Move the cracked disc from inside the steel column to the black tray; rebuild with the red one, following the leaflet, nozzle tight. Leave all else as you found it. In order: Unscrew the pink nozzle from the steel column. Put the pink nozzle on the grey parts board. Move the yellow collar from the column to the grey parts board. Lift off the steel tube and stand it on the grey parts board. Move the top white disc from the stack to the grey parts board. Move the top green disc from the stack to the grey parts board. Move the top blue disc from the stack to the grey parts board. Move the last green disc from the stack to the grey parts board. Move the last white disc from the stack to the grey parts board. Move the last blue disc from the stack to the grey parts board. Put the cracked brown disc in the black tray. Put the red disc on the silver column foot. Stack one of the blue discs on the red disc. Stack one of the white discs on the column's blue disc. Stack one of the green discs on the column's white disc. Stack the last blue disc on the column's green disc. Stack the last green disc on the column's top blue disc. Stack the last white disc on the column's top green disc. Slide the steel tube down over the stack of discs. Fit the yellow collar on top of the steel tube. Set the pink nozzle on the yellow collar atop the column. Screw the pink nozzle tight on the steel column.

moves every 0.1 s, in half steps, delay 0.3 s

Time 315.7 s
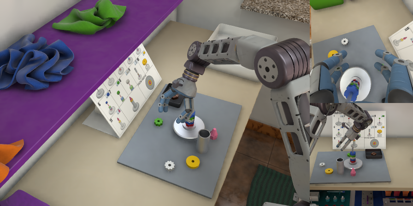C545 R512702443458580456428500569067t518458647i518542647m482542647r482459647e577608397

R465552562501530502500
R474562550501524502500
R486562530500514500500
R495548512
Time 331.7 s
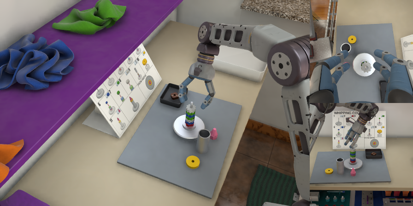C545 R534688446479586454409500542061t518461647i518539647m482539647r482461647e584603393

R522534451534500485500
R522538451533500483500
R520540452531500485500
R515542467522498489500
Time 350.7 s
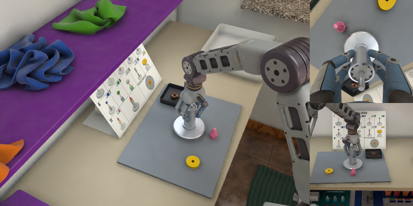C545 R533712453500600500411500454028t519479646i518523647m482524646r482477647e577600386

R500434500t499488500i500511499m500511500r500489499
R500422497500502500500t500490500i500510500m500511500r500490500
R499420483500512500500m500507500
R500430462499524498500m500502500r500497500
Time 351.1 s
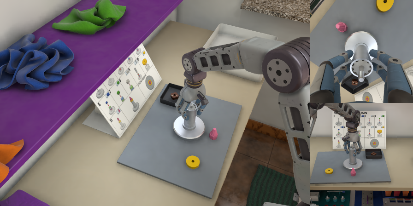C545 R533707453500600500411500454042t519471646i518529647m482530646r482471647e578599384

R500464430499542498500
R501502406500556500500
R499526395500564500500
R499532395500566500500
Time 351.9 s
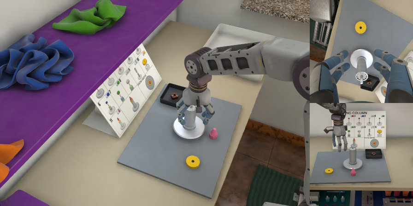C545 R533695428500600501400500506061t519461646i518539647m482539646r482461647e586588364

R500590472500518500500
R501590489
R502578499
R500558500
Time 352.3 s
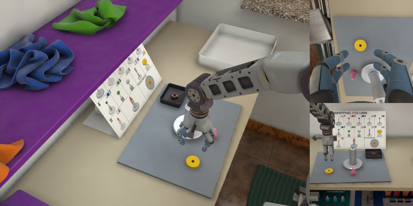C545 R533707412500600500408500539061t519461646i518539647m482539646r482461647e586587359

R502532499
hold
R500500500
R498500501
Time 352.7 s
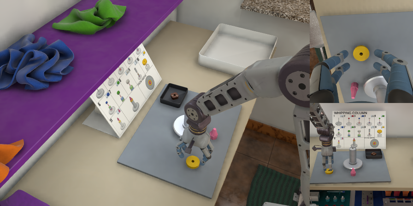C545 R533724410500600500409500542061t519461646i518539647m482539646r482461647e578591366

hold
hold
R498516501t500503500i500496500m500497500r500503500
R497532503t500505500i500495500m500495500r500505500
R497534500i500495500m500495500r500505500
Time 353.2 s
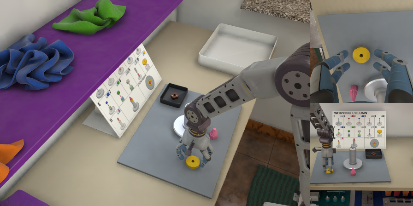C545 R533725410500600500409500542061t519461646i518539647m482539646r482461647e577592367

R499522498t500505500i500495500m500495500r500505500
R500512500t500505500i500495500m500495500r500505500
Rt500505500i500495500m500495500r500505500
Rt500505500i500495500m500495500r500505500
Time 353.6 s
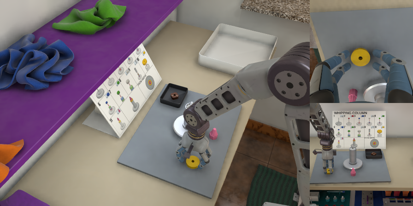C545 R533730411500600500409500542053t519465646i518535647m482535646r482465647e574594370

R500500500t500504500i500495500m500495500r500505500
Rt500504500i500494500m500495500r500505500
Rt500504500i500494500m500495500r500505500
Rt500504500i500498500m500495500r500505500
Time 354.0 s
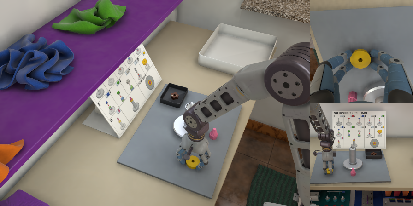C545 R533732411500600500409500542042t519471646i518529647m482530647r482470647e574594371

Rt500501500i500496499m500498499r500503499
Rt500505498i500490496m500491497r500509497
R500498500t500510497i500483494m500485495r500515495
R500482500t500512496i500482494m500483495r500517494
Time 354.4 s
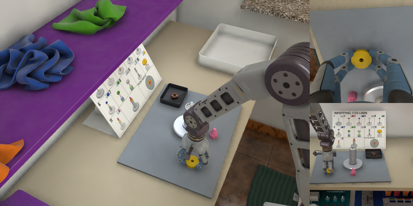C545 R533732411500600500409500542035t519475647i518526647m482526647r482474647e574594371

R500462503m500485496
R500444516r500517495
R500434531
R500428544
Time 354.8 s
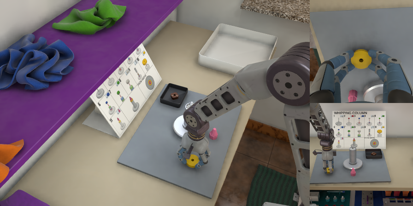C545 R533729411500600500409500542032t519476646i518524646m482524646r482475646e574594370

R499430552
R500432560
R501434564
R500434570
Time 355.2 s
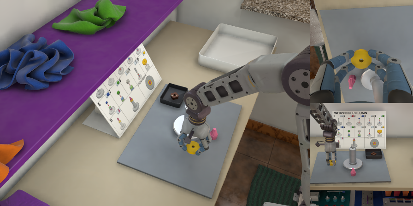C545 R533715418500600500409500542032t519476646i518524646m482524646r482475646e580590366

R499434571
R500436572
R501440574
R499448578
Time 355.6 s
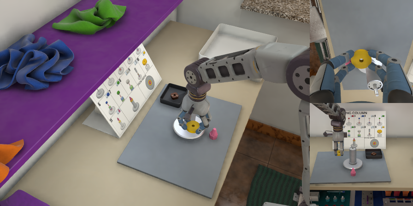C545 R533701432500600500409500542032t519476646i518524646m482524646r482475646e583590368

R500460575
R500492554500500500500
R501518530
R500522513
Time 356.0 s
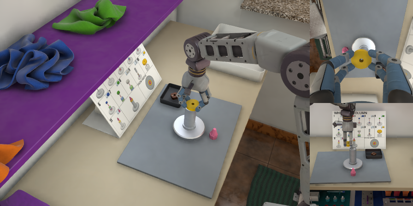C545 R533688447500600500409500542032t519476646i518524646m482524646r482475646e583592374

hold
hold
hold
hold
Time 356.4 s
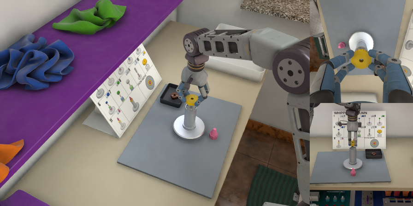C545 R533691453500600500409500542032t519476646i518524646m482524646r482475646e581595379

R500502500
R498504501500498500500
R498508501500488500500
R499508498500476500500
R499508498500468500500
R500508500500466500500
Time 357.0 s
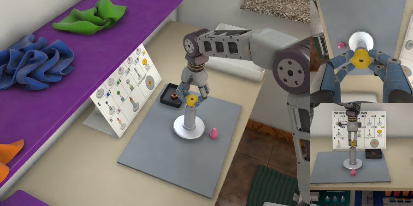C545 R533691454500600500409500541032t519476646i518524646m482524646r482475646e581596380

R500510500500466500500
R502514499500470500500
R500514500500482500500
hold
